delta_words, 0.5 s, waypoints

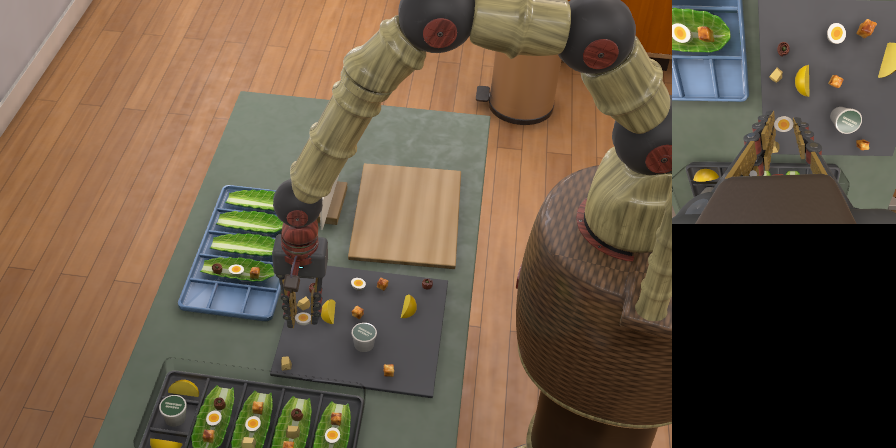R -70 1382 1220, 0 100 0, 99 0 -11, 29. Base. Camera 2316, 0 69 73, 100 1 0

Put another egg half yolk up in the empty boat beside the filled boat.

R left 61 up 20 away 112 tipaway 0 close 1 B501501500
